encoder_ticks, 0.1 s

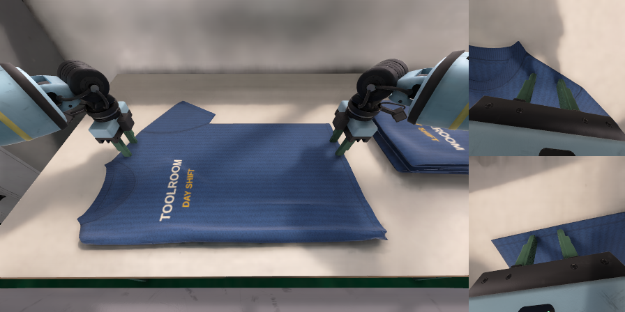R joints 130 47 -109 87 -84 77 129, 576 -312 816, 0 0 -100, -100 0 0, 42. L joints 115 49 -86 88 -94 88 -51, 572 315 816, 0 0 -100, 100 1 0, 42. Torso joints 335. Base. Head 0 52. Camera 213 0 1228, 62 0 -79, 0 -100 0
3524,2584,808,3043,1090,2922,3516,42,3353,2609,1064,3051,973,3046,1470,42,335,0,0,2048,2048,2640

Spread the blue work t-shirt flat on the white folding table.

3520,2583,808,3042,1089,2919,3516,42,3350,2608,1063,3049,971,3043,1470,42,335,0,0,2048,2047,2640
